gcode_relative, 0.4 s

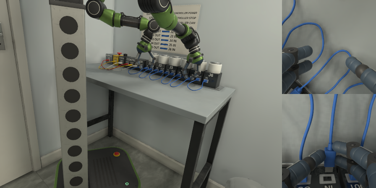R 525 -46 870, -3 12 -99, -65 75 11, 9, tips 0 -13 144, 12 13 146, -12 14 147. L 306 105 903, 19 -8 -98, -93 32 -21, 46, tips 0 32 145, 12 -31 146, -12 -31 146. Base. Camera -99 -835 1062, 36 88 -32, 93 -35 8

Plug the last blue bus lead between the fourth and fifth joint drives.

T1 G91 G1 X9.5 Y5.1 Z-0.2 A-0.4 B-0.5 C-0.5 S0.0
T2 G91 G1 X-0.4 Y0.0 Z0.1
